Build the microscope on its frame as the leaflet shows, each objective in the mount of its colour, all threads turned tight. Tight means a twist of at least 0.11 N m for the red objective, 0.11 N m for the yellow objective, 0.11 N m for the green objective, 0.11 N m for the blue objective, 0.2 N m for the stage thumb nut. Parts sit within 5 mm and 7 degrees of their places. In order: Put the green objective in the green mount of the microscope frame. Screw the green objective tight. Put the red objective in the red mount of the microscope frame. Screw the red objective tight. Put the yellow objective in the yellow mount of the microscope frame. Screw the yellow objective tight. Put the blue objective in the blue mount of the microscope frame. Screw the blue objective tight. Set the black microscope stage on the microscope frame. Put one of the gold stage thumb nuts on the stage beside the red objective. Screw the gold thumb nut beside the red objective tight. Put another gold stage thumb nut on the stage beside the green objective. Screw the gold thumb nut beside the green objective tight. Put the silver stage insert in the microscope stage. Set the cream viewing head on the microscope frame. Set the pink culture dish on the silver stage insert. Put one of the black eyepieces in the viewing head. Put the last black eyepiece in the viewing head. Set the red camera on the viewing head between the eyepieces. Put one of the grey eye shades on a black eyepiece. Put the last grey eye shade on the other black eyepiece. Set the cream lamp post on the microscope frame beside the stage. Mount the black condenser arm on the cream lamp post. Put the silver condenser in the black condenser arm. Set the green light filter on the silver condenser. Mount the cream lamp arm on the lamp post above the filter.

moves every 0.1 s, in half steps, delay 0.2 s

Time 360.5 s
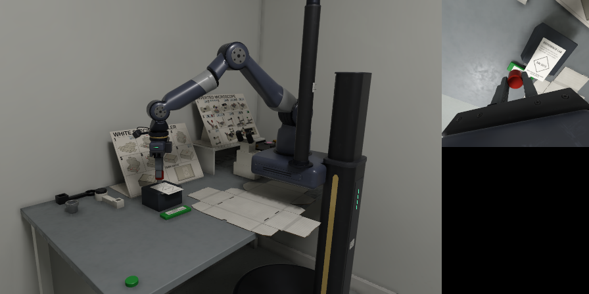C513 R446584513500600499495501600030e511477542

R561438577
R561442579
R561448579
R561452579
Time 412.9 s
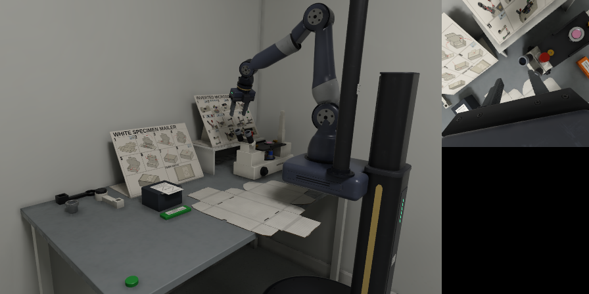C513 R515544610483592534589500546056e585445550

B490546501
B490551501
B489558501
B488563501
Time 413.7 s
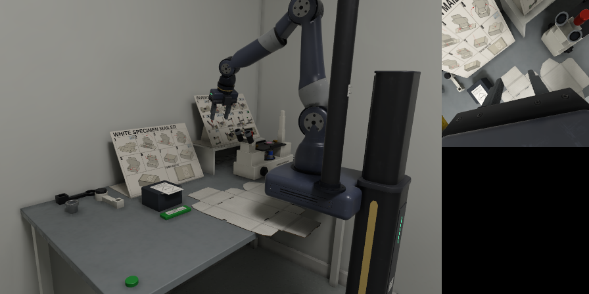C513 R491544570483592534589500546056e560445509

B487565501
B488562501
B489558501
B490552501
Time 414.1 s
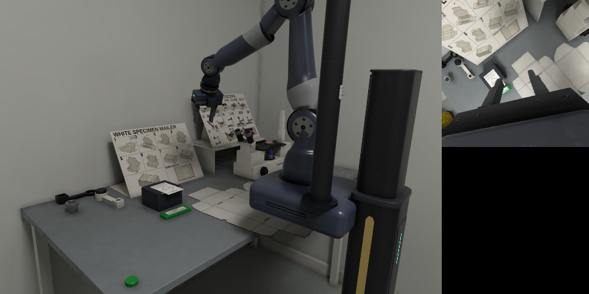C513 R475544544483592534589500546056e545445484

B491546501
B493538500
B494530500
B496521500
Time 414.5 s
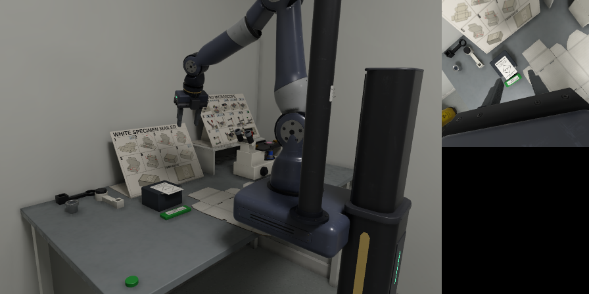C513 R464544524483592534588500547056e535445466

B498512500
B502504500
B512500500
B527499500
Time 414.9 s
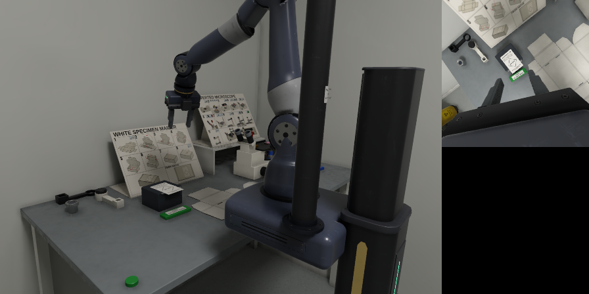C513 R460544518483592534589500547056e531445461

B542500500
B552501500
B556500499
B553500499
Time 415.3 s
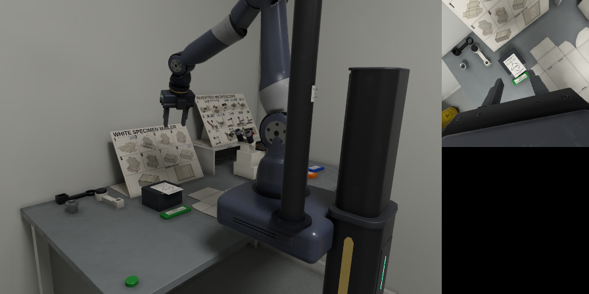C513 R450544527482592534588500547056e519445472

B545500500
B533500500
B517500500
hold
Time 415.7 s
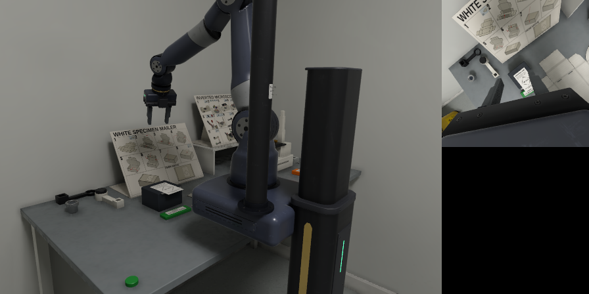C513 R433544542483592534589500546056e504445485

hold
hold
hold
hold
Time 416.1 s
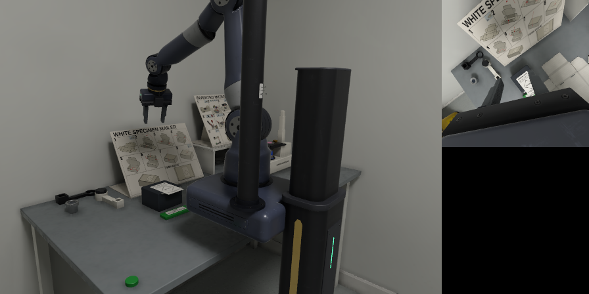C513 R432544543482592534589500546056e504445485

hold
R497502500
R476512497501496501500
R451526496501494501500
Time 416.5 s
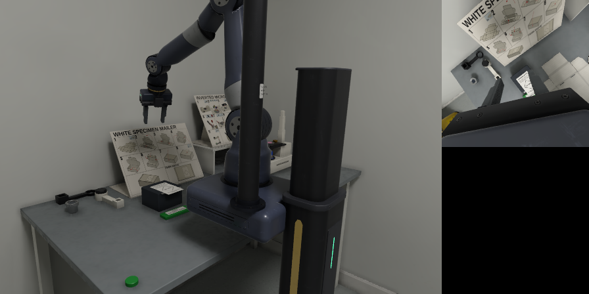C513 R432544543483592534589500546056e503445486

R427542493501492501500
R413552493504488502500
R406554491504486502500
R406554491503488503500
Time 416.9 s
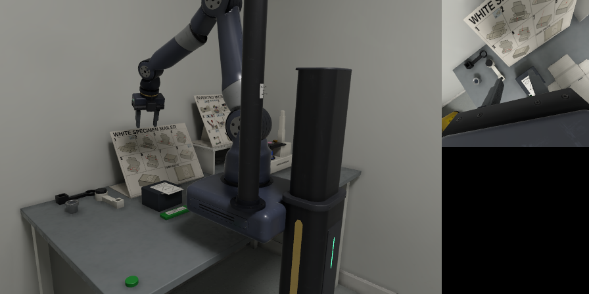C513 R419551542480592534586500551056e490449491

R406554491503488503500
R406556491503488503500
R406556491504486504500
R407556492504486504500
